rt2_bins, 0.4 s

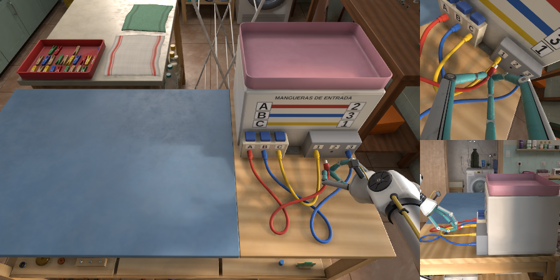R 450 -730 80, 71 4 -70, 6 -100 0, 5, tips 0 -15 197, 3 8 196, -1 3 195. Camera 90 -315 771, 61 -7 -79, -12 -99 0

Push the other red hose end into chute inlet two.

0 149 97 108 129 127 114 183 128 128 128 128 128 128 128 128 128
